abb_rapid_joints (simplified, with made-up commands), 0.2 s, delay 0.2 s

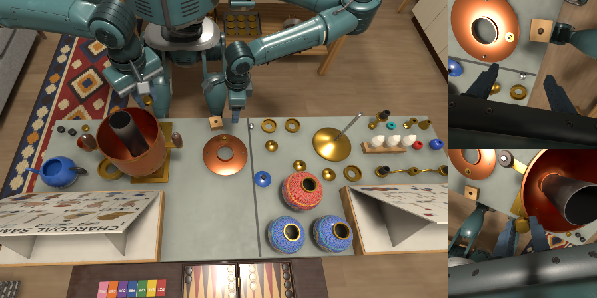R joints 110 23 -95 101 -70 90 -142, 404 -41 288, -2 0 -100, 64 -77 -1, 24. L joints 99 55 -109 132 -95 78 -13, 331 192 142, 1 1 -100, -100 0 -1, 73. Torso joints 357. Base. Camera 777 129 770, -43 4 -90, 3 100 2
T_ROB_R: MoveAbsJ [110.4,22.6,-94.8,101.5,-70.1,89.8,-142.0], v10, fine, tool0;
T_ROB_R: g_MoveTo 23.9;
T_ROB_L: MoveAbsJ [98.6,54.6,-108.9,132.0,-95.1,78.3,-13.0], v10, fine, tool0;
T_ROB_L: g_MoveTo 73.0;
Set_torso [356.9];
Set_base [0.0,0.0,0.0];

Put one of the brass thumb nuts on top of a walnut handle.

T_ROB_R: MoveAbsJ [105.8,9.1,-96.0,79.2,-73.5,89.4,-158.9], v500, fine, tool0;
T_ROB_R: g_MoveTo 0.4;
T_ROB_L: MoveAbsJ [98.5,54.6,-109.0,132.0,-95.2,78.2,-12.9], v10, fine, tool0;
Set_base [0.1,0.0,0.0];
